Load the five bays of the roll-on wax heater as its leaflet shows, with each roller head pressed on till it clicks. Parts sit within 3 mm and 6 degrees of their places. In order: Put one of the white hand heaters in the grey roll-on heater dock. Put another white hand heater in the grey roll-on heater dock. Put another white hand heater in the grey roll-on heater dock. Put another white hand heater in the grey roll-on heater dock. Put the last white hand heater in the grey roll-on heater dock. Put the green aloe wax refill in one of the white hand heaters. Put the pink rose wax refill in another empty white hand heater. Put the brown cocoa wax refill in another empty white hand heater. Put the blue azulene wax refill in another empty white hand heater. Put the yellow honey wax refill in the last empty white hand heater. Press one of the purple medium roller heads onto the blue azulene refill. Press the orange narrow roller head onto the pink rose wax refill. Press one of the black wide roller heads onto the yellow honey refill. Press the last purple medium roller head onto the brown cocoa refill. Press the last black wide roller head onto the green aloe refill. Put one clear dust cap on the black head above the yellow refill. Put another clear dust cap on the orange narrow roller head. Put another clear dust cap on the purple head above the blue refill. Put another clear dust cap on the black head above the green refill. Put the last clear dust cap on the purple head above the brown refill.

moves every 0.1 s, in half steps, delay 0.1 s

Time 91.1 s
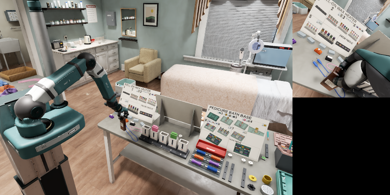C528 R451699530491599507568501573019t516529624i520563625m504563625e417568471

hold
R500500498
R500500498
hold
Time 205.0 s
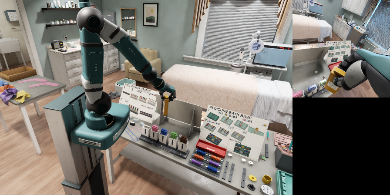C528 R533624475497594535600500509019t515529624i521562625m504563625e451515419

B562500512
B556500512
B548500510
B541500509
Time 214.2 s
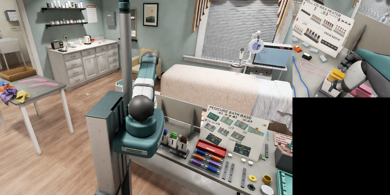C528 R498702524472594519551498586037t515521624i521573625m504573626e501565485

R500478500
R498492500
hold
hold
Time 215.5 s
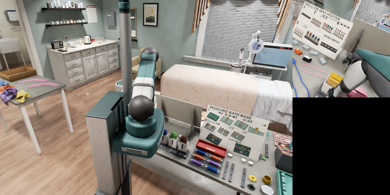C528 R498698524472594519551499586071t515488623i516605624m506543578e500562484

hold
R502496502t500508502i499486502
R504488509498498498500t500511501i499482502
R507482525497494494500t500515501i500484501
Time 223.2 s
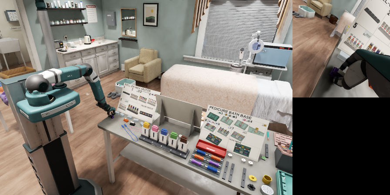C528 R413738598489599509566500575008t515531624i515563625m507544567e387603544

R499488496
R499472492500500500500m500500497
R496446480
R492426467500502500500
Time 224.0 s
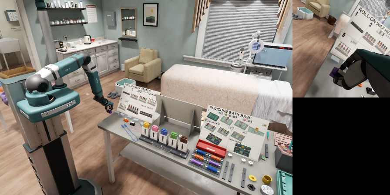C528 R411714587490599509567500574008t515531624i515564625m507545563e387577540

R488408457498502500500
R489408459498502500500
R489410461498504500500
R489416463
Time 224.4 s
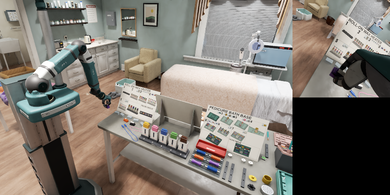C528 R408695579491599509569500573008t515531624i515564625m507545563e384558532

R491436471
R493458483
R497480492
hold
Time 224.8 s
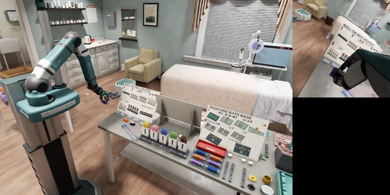C528 R407685574491599509569500572008t515531624i515564625m507545563e381548526

hold
R500500500
B503500501
B509500502
B517500503
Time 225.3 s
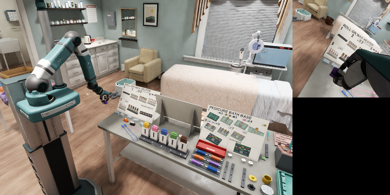C528 R407685574491599509569500572008t515531624i515564625m507545563e382548525

B524500504
B530500505
B537500507
B543500508
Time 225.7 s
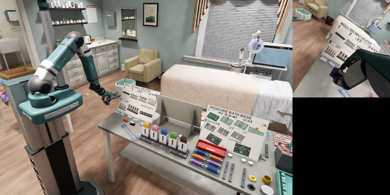C528 R415685569490599508568500573008t515531624i515564625m507545563e391548519

B549500509
Rt501522492 B554500510
B559501512
B563501513
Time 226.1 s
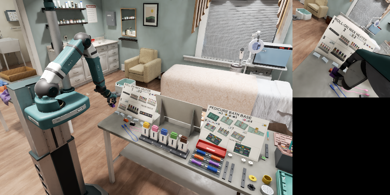C528 R429685558490599508566500575008t515531624i515564625m507545563e408548508

B567501512
B570501512
B572501514
B575501514
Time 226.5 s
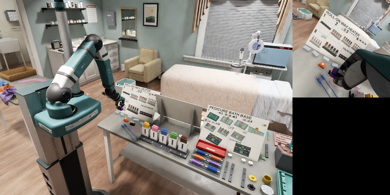C528 R449685546490599508563500578008t515531624i515564625m507545563e430548494

B576501514
B577501514
B576501514
B575501514
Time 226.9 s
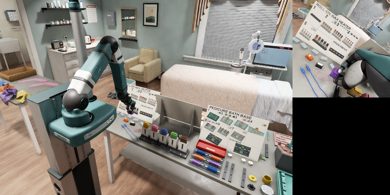C528 R472685532489599507560500580008t515531624i515564625m507545563e455548479

B574501514
B572501513
B569501513
B565501512
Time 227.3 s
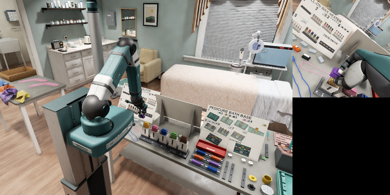C528 R494685519489599507557500582008t515531624i515564625m507545563e479548467

B562501511
B558501510
B552500509
B547500508
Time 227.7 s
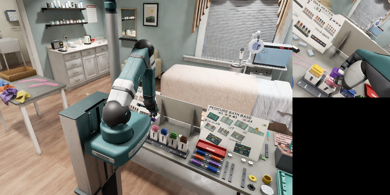C528 R513685510489599507554500584008t515531624i515564625m507545563e499548457

B541500508
B535500508
B529500506
B522500505
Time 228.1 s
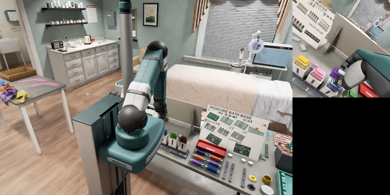C528 R526685504489599506552500585008t515531624i515564625m507545563e512548451

B515500503
B507500501
hold
hold
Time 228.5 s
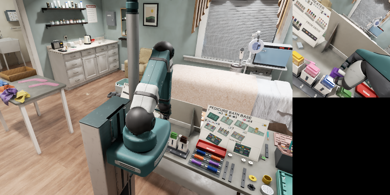C528 R530685502489599506551500586008t515531624i515564625m507545563e515548450

R500514502
R505530503502502502500
R505548505504504501500
R503558506504504501500
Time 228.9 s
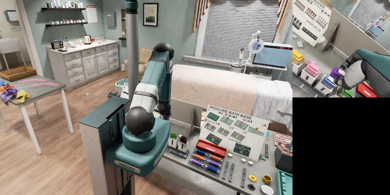C528 R530689503488599507552500585008t515531624i515564625m507545563e516553453

R501550504
R500534500
R502520500
R502516498
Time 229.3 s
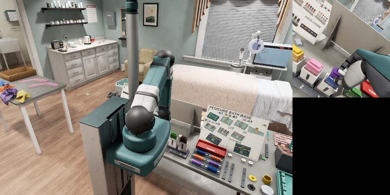C528 R530698504488599509553499585008t514531624i515564625m507545563e518561457

R500514500
R500514498
R500514498
R500516498
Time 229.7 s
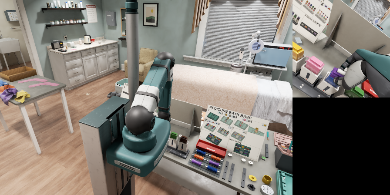C528 R530700504488599509553498584008t514531624i515564625m507545563e518563458

hold
R498508498
R498500498
R498494500
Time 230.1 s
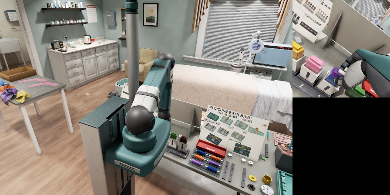C528 R530701504488599509554498584008t514531624i515564625m507545563e518563458

hold
hold
hold
hold
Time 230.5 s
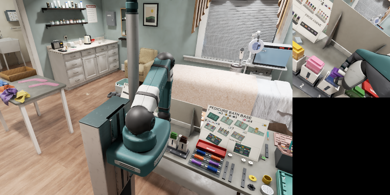C528 R530701504488599509553499585008t514531624i515564625m507545563e518563458

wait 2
R502496500
hold
R500498498
hold
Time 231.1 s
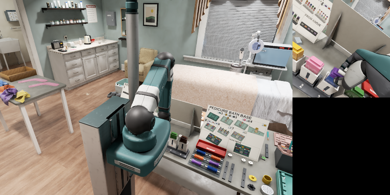C528 R530700504488599509554499584008t514531624i515564625m507545563e518562458

hold
Rt503520493i504479492
Rt502509497i502490497
Rt500499500i500501500
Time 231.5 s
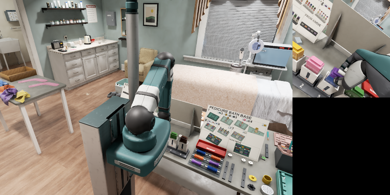C528 R530700504488599509554499584009t515531624i516564625m507545563e518562458

Rt499498500i499503500
Rt499496500i499504500
Rt500492500i500507500m500499504
Rt501492500i500507500m500499506
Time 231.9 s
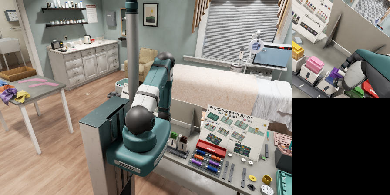C528 R530700504488599509554499584016t514526624i515569625m507544564e518562458

R500500500i500504500m500500506
Rt501498500m500500506
Rm500500505
Rm500500504
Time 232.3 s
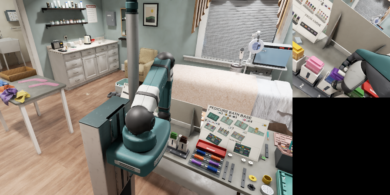C528 R530700504488599509553499584023t515521624i515573625m507544572e518562458

hold
hold
R500486500
R502470502t500496500i500504500
R510452508500502500500
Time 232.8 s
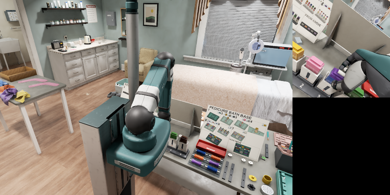C528 R530698504488599509554499584023t515521624i515573625m507544574e518560456

R522444518500506502500
R542458541501510504500
R562484560501512504500
R571506564501514504500
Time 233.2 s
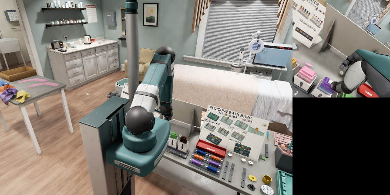C528 R536689510487599510558499582028t515517624i515577625m507544574e519556453

R567516557503512504500
R547524534502508502500
R523526514
R509518503
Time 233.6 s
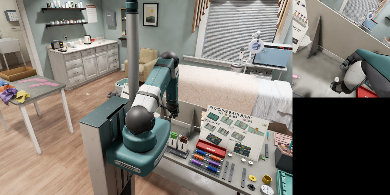C528 R547693520485598511563500577029t515517624i515577625m507544574e524563456

hold
hold
hold
hold
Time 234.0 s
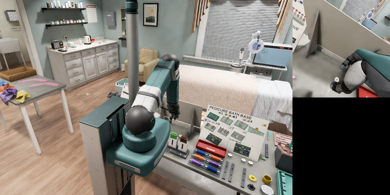C528 R548695520486598512564500577029t515517624i515577625m507544574e524564456

hold
hold
R500500498
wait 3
B499500500
B493500500
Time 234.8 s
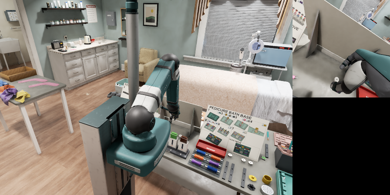C528 R548695520486598512564500577029t515517624i515577625m507544574e524564456

B483500500
B474500500
B465500500
B457500500
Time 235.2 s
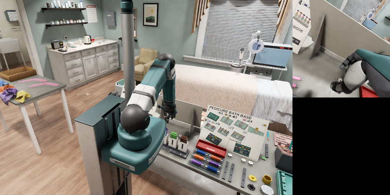C528 R539695524486598512563500577029t515517624i515577625m507544574e515564460

B450500499
B443500499
B438500499
B433500500
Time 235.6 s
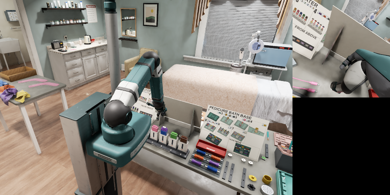C528 R519695534486598512564500577029t515517624i515577625m507544574e494564470

B430500500
B427500500
B426500500
B427500500
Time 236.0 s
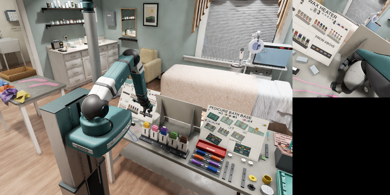C528 R491695546486598512564500577029t515517624i515577625m507544574e467564482

B428500499
B431500499
B434500499
B439500500
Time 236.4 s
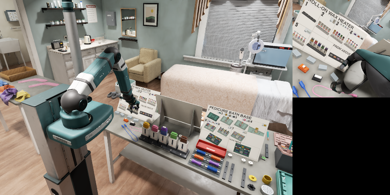C528 R465695558486598512564500577029t515517624i515577625m507544574e441564494

B445500500
B451500500
B458500500
B466500500
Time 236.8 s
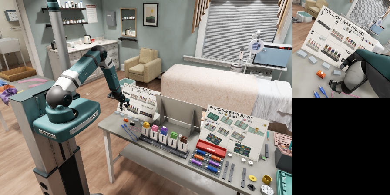C528 R446695567486598512564500577029t515517624i515577625m507544574e422564503

B476500500
B485500500
hold
hold
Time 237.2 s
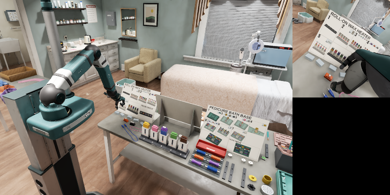C528 R440695570486598512564500577029t515517624i515577625m507544574e415564506

hold
R505512503500500500500 B500500500
R510526508
R519550517500502500500
